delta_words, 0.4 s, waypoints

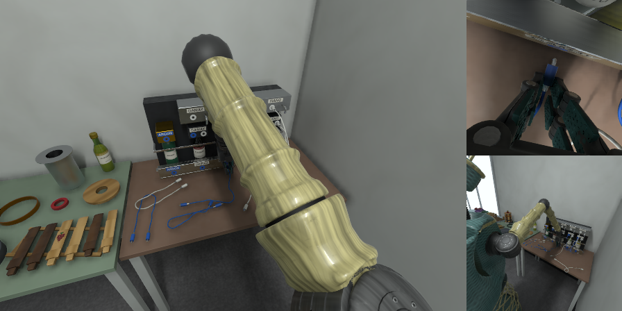R -25 720 838, 7 99 8, 96 -9 28, 14. Base. Head -42 37. Camera 762, 0 60 80, 100 0 0

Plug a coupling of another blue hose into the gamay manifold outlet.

R left 6 up 1 away 15 close 14 B500500500 E501500
